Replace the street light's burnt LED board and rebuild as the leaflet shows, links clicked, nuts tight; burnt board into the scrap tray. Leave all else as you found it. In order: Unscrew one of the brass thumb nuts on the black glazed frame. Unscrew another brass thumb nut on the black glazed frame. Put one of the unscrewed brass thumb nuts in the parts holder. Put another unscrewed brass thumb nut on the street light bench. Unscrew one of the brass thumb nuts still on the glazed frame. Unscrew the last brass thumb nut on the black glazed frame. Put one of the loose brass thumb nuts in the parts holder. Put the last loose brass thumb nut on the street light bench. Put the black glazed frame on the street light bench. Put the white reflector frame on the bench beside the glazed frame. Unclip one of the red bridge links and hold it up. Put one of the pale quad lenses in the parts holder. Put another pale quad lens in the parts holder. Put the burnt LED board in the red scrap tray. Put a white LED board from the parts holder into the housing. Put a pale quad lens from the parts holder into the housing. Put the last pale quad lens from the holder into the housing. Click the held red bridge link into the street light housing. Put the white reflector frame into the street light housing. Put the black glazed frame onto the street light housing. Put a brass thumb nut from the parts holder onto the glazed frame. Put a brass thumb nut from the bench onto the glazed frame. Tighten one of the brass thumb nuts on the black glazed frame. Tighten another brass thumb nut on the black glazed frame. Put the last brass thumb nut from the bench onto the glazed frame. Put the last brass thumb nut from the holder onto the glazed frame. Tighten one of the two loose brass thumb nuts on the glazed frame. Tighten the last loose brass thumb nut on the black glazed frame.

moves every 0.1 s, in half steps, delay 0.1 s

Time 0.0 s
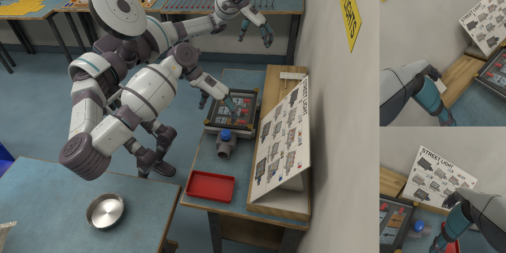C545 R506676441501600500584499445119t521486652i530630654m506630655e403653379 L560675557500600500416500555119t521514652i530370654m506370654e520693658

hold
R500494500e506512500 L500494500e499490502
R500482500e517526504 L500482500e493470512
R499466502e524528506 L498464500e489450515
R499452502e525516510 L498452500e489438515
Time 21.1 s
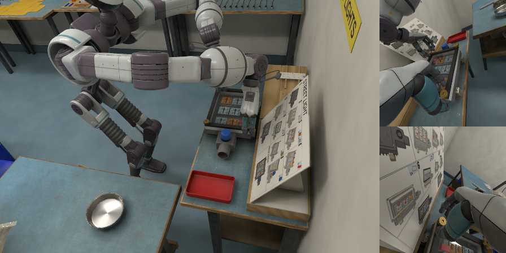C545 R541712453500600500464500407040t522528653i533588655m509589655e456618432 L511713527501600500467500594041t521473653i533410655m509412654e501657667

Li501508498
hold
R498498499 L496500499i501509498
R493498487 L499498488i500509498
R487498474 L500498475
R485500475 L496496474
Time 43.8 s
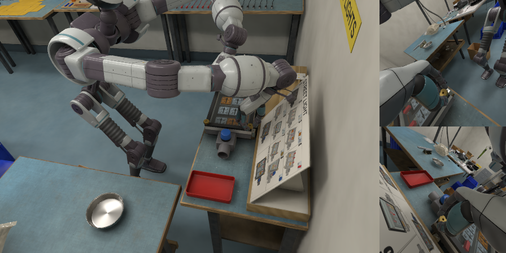C545 R541711454500600502402501479015t522541653i534575654m508576654e463631438 L511713528500600501563499578015t520461653i534424654m509427653e510632651

R495500495498426499500 L493500498498432499500e472448536
R497500495498432500500t500522492e484466483 L493500498498442499500
R497500495498434500500 L495498497498444499500
R497500495500434500500 L495500497498446499500
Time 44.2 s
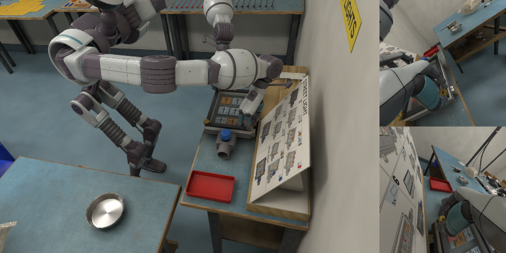C545 R541711454500600501427500431015t523540653i534575654m508575654e460624436 L511713528500600501517499599014t521460652i534424654m508428653e505623659

R496500493500434500500 L495500497500448498500
R496500493500434498500e469466468 L495500495500448500500
R496500493500432498500e465464466 L495500495500444500500
R496500493500428498500 L495500495500440498500
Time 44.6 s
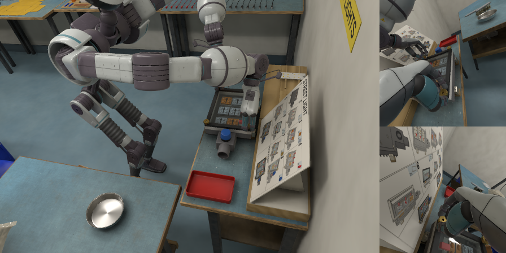C545 R541711454500600500467500406015t522540653i534574654m508575654e455618431 L511713528499600500478500598014t521460652i534424654m508428653e503619661

R496500493500426500500 L496500493499438496500
R496502493502424500500t499524492i498492497m500492496 L496500493500430498500
R498502492502418500500 L496500493501420498500e535510444
R498502492501412498500 L496500493501410498500e546500419
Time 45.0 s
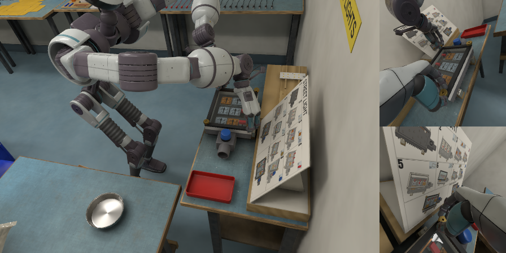C545 R541711454499600500520500402015t522540653i534574654m508575654e447613423 L510713528499600499437500577014t521460652i534424654m508427653e505624659

R496502491501404498500 L498500490501402498500e553496392
R496500491504398499500e417498430 L498498490501396498500e556496371
R498500490504400499500e420504435 L498498490503396497500e551498364
R498500492504404499500e429508446 L500496490503400497500e544504370
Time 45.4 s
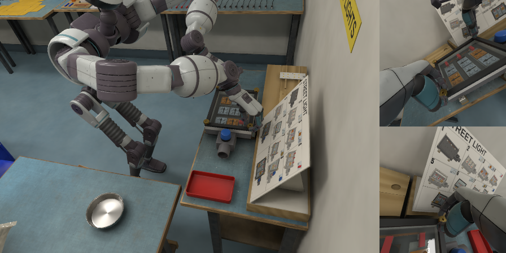C545 R540711454499600499577500436015t522540653i533575654m508575654e433611410 L510713528498600498402499519014t521460652i534424654m508427653e514624640

R498498492503414497500e442504459 L500496492504410499500e530510387
R500496492503430497500t498522492e462490479 L500494492504420499500e523496403
R500494494504442499500e476490487 L500494492504428499500e509462411
R500494494504452499500 L502494493504440499500e502444423
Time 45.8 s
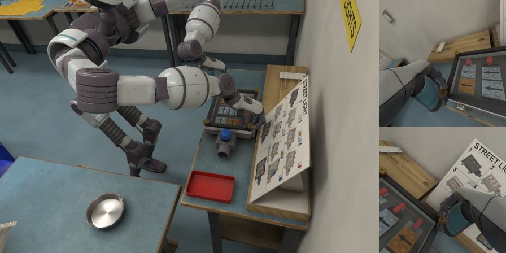C545 R540711454500600499599500488015t522541653i534576654m508576654e422610403 L510713528499600498408498460014t521459652i534423654m508427654e520625619

R502494493503472497500 L502494493504464499500t504479494i497512497
R500498494501490498500e491516490
Le500494490
hold
